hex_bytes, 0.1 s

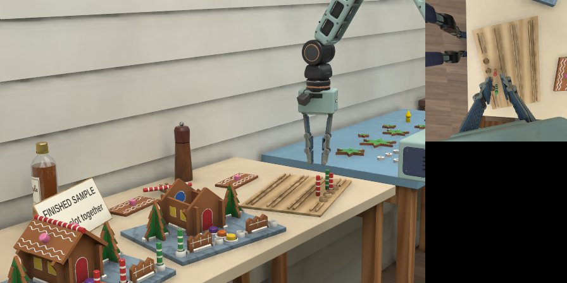R 271 431 1730, 0 100 0, -93 0 35, 25. Base. Camera 549, -1 22 98, 100 3 0

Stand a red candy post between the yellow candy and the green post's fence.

8077F886A800800800D13800800800
